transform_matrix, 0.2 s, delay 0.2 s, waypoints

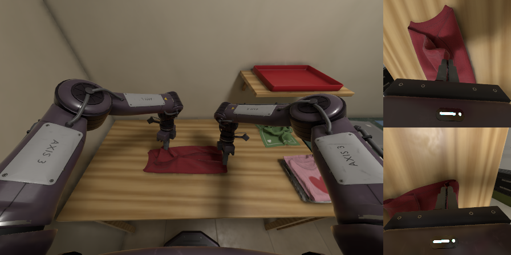R 478 -172 43, -43 0 -90, -90 -1 43, 3. L 549 136 77, -20 12 -97, 91 -34 -23, 3. Base. Head 0 45. Camera 139 0 642, 70 0 -71, 0 -100 0
right matrix: 0.005 -0.904 -0.427 0.478 -1.000 -0.007 0.002 -0.172 -0.004 0.427 -0.904 0.043; gripper: 0.003
left matrix: 0.360 0.910 -0.204 0.549 0.932 -0.342 0.121 0.136 0.041 -0.233 -0.972 0.077; gripper: 0.003
base: 0.000 0.000 0.000
head: 0.001 0.787

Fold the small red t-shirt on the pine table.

right matrix: 0.006 -0.871 -0.491 0.486 -1.000 -0.006 -0.003 -0.171 -0.001 0.491 -0.871 0.026; gripper: 0.005
left matrix: 0.515 0.825 -0.233 0.568 0.857 -0.494 0.145 0.135 0.004 -0.274 -0.962 0.025; gripper: 0.000
base: 0.001 0.000 0.000
head: -0.009 0.783
